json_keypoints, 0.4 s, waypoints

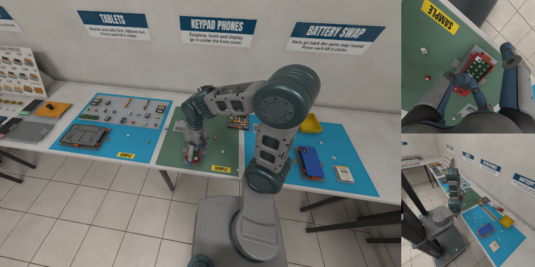R 387 230 73, 0 0 -100, 19 98 0, 0, tips 0 -6 158, 97 0 156, 0 9 158, -97 0 156. Base. Camera 13 171 693, 59 6 -81, 10 -99 0
{"arm": {"points": [387.1, 230.4, 192.6, 385.5, 220.5, 72.6, 389.4, 240.1, 72.5], "thumb": [0.0, -5.7, 157.6], "index": [97.3, 0.0, 155.9], "middle": [0.0, 8.6, 157.9], "ring": [-97.2, 0.0, 155.6]}, "base": [0.0, 0.0, 0.000]}

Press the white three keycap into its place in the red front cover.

{"arm": {"points": [383.7, 226.4, 183.0, 383.5, 216.4, 63.0, 384.5, 236.4, 63.0], "thumb": [0.0, 14.6, 144.6], "index": [96.8, 0.0, 156.3], "middle": [0.0, -21.8, 136.5], "ring": [-98.1, 0.0, 155.2]}}
